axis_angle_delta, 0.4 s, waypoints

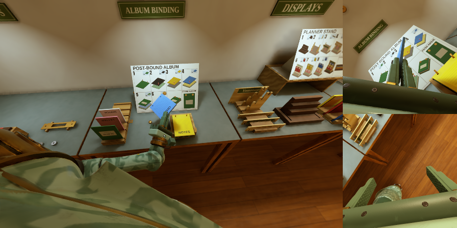R 305 -433 421, 42 -10 -90, -21 -98 1, 110. L 431 214 169, 93 19 30, 36 -42 -84, 6. Base. Head 26 49. Camera 112 33 590, 59 28 -75, 43 -90 0

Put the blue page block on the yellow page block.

right position: 0.0 0.0 0.0
left position: -0.8 -6.4 -2.9; rotation: 0.63 0.36 -0.69 26.1; gripper: 0.0
base: 0.0 0.0 0.0
head: -0.1 0.0
